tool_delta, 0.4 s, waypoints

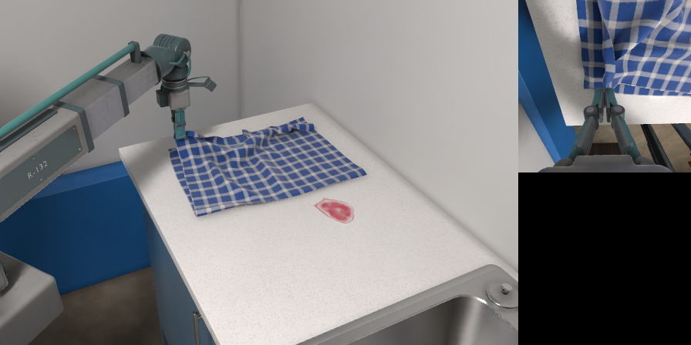R -204 741 1228, 0 100 0, 45 0 -89, 2. Base. Camera 1726, 0 58 82, 100 -1 0

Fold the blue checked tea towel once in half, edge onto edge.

R497500506500500505499 B500500500
